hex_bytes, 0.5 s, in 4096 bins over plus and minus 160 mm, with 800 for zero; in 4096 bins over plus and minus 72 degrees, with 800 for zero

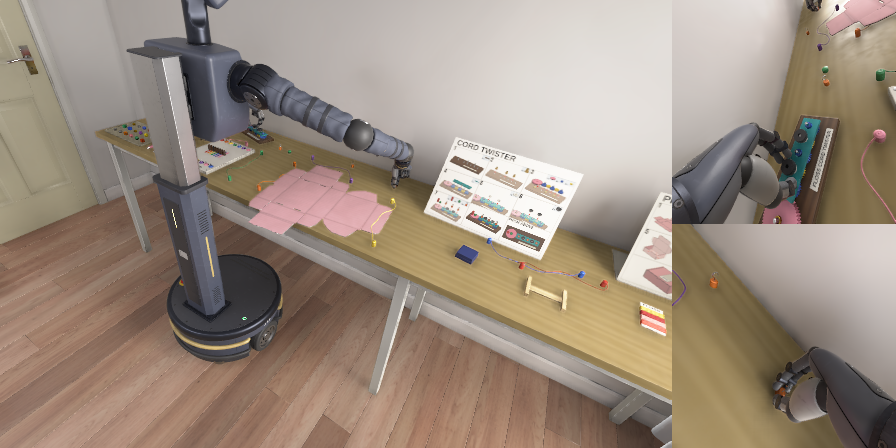R 313 708 1296, 0 100 0, 27 0 96, 5, tips 15 36 124, 24 53 126, 6 57 126, -10 42 59, -22 40 54. L -382 660 1755, -1 100 0, -100 -1 -2, 27, tips 14 -26 123, 24 -68 125, 6 -68 125, -10 -42 57, -22 -42 52. Base. Camera 723, 5 59 81, 100 -8 0

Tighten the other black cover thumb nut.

800800800800800800FFF8008008008008008008008008008008008008008008008297F68008028023D1B0C80A80880C80080080080D7FD80080281F83980280E82A800800800
